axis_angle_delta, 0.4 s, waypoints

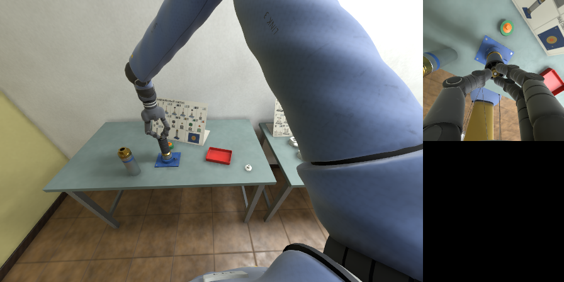R 807 80 210, 0 -1 -100, 19 -98 1, 5, tips 0 -14 176, 15 14 177, -15 12 178. Base. Head -16 41. Camera 138 -26 707, 72 -21 -66, -28 -96 0

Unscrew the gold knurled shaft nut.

position: -0.2 -0.2 0.0; rotation: 0.00 0.01 1.00 45.0; gripper: 0.0; thumb: 0.0 0.6 -0.3; index: 0.0 -0.4 -0.1; middle: 0.0 -0.5 -0.2
base: 0.0 0.0 0.0
head: 0.2 0.0
